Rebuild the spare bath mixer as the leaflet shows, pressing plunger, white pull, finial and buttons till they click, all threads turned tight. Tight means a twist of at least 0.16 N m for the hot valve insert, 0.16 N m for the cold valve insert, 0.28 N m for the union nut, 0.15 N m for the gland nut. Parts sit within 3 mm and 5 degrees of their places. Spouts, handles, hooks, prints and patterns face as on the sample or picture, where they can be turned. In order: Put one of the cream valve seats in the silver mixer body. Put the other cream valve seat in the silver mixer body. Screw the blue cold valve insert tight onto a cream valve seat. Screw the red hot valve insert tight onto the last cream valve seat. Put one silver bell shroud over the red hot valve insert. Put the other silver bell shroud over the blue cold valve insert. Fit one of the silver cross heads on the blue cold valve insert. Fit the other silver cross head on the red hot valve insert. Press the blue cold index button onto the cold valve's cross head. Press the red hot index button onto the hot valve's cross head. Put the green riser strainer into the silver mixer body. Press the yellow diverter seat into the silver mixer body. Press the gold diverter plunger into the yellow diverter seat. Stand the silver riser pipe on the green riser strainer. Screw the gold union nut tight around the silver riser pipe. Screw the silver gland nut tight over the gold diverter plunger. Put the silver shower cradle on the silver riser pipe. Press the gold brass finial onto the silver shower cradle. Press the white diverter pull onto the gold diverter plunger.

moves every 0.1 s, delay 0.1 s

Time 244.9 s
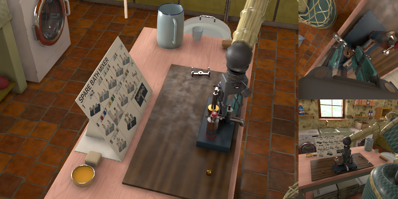C541 R573737513500600500403500475034e625636612

R500500500500446500500e490525513
R500500499500446500500
R500500499500447500500e491523510
R500500500500446500500
R500501500500446500500e492521509
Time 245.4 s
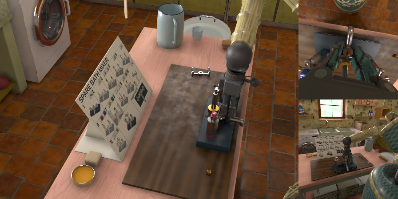C541 R573737513500600500469500405034e620649619

R500500500500446500500
R500500500500446500500e493520507
R501500499500446500500
R501500499500447500500e493519505
R499500499500450500500
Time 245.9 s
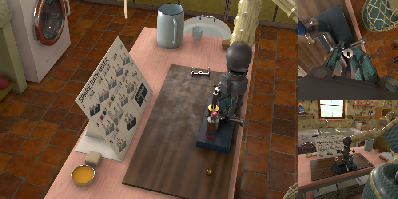C541 R573737513500600499564499423034e616659623

R499501499500468500500
R500500500500488500500
hold
hold
R500500500500500500466
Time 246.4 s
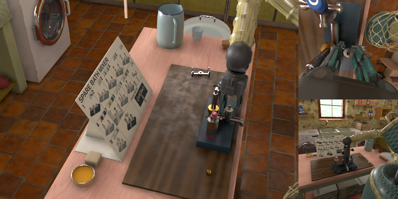C541 R573737513500600499588500453034e614664625

hold
hold
hold
hold
hold
R500500500500522500500e501495498
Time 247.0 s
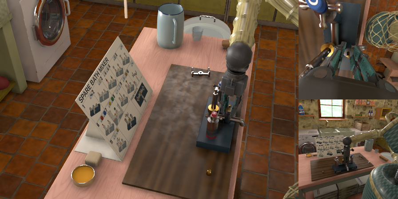C541 R573737513500600499588500453023e614663625

R500500500500544500500
R500500499500552500500e505484494
R500500499500553500500
R500500500500553500500e506483493
R500500500500552500500
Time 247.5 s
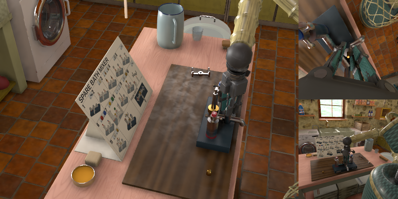C541 R573737513500600499536499407023e617657623

R500500500500553500500e506482492
R500500500500554500500
R500500500500555500500e508479490
R500500500500556500500
R500500500500555499500e508478487
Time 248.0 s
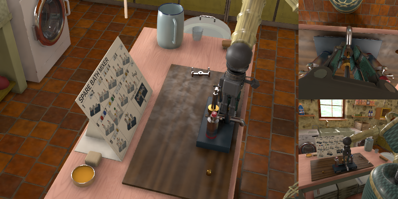C541 R573737513500600499442499419023e620647618

R500500499501555499500e508477486
R500500499501555500500
R500500500501555500500e510475483
R500500500500555500500
R500500500500555500500e512473479
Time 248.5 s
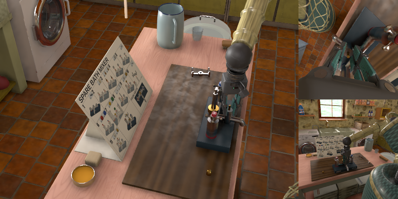C541 R573737513500600500400500508023e626634611

R500500500501555500500
R500500499501555500500e513472473
R500500499500554500500
R500500500500555500500
R500500500501555500500e515471464
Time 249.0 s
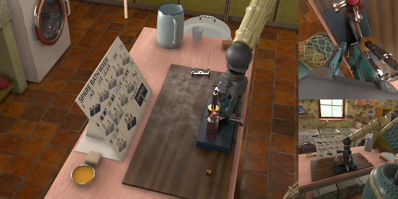C541 R573737513500600499455501589023e633619598

R500500500501554499500
R500500500500551500500
R500500500500546500500e515479463
R500500499501537500500
R500500500501529500500e509488475
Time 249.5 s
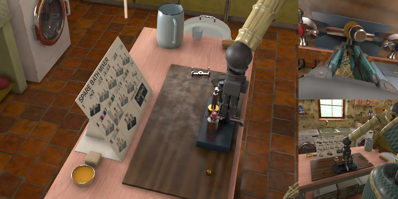C541 R573737513500600499547501588023e641605579

R500500500500521500500
R500500500500515500500
R500500500501512500500
R500500500501510500500
R500500500500509500500
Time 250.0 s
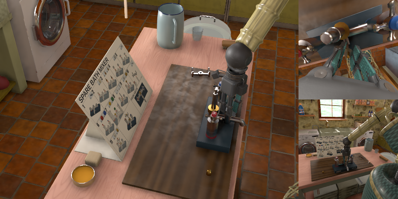C541 R573737513500600499577500563023e645601569

R500500500500509500500
R500500500500509500500
R500500500500509500500
R500500500501509500500e502498492
R500500500501509500500
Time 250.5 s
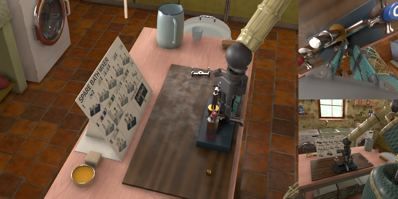C541 R573737513500600499587500549023e647599564

R500500500500509500500
R500500500500510500500
R500500500500510500500
R500500500500509500500
R500500500500507500500
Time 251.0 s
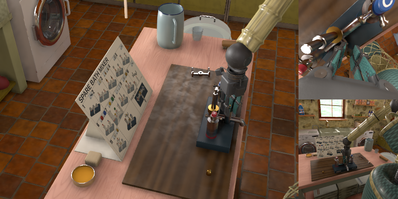C541 R573737513500600499594500533023e648598560

R500500500500505500500
R500500500500504500500
R500500500500504500500
R500500500501504500500
R500500500501503500500
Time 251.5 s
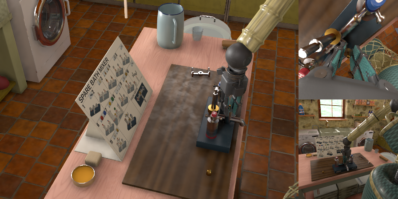C541 R573737513500600499597500524023e649597558

R500500500500503500500
R500500500500504500500
R500500500500504500500
R500500500500503500500
R500500500500503500500
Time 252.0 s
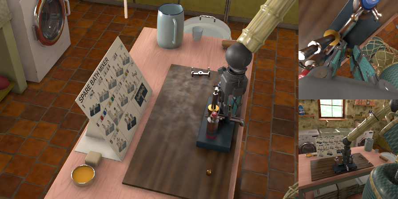C541 R573737513500600499598500518023e650597556

R500500500500504500500
R500500500500504500500
R500500500500504500500
R500500500500504500500
R500500500500503500500e500499498
